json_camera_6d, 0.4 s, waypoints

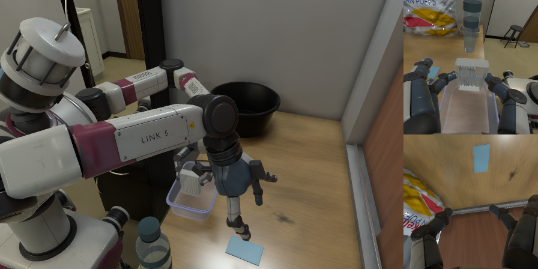R 102 163 534, 38 84 39, 44 -54 72, 70, tips 0 -45 145, 23 102 129, 0 43 146, -23 101 131. L -28 120 732, -26 87 -42, -96 -17 23, 49, tips 0 34 144, 23 -77 145, 0 -32 146, -23 -79 145. Camera 1462, 0 -80 -59
{"right": {"position": [0.102, 0.163, 0.534], "rotation": [-0.815, 0.098, 0.571, 0.440, -0.537, 0.720], "gripper": 0.070, "thumb": [0.000, -0.045, 0.145], "index": [0.023, 0.102, 0.129], "middle": [0.000, 0.043, 0.146], "ring": [-0.023, 0.101, 0.131]}, "left": {"position": [-0.028, 0.120, 0.732], "rotation": [-0.125, -0.464, -0.877, -0.959, -0.171, 0.227], "gripper": 0.049, "thumb": [0.000, 0.034, 0.144], "index": [0.023, -0.077, 0.145], "middle": [0.000, -0.032, 0.146], "ring": [-0.023, -0.079, 0.145]}}

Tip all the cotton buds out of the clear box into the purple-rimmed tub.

{"right": {"position": [0.102, 0.164, 0.535], "rotation": [-0.815, 0.097, 0.571, 0.440, -0.537, 0.720], "gripper": 0.072, "thumb": [0.000, -0.045, 0.145], "index": [0.023, 0.102, 0.129], "middle": [0.000, 0.043, 0.146], "ring": [-0.023, 0.103, 0.129]}, "left": {"position": [-0.022, 0.114, 0.750], "rotation": [-0.039, -0.719, -0.694, -0.959, -0.169, 0.229], "gripper": 0.034, "thumb": [0.000, 0.005, 0.135], "index": [0.023, -0.077, 0.145], "middle": [0.000, 0.010, 0.128], "ring": [-0.023, -0.079, 0.145]}}
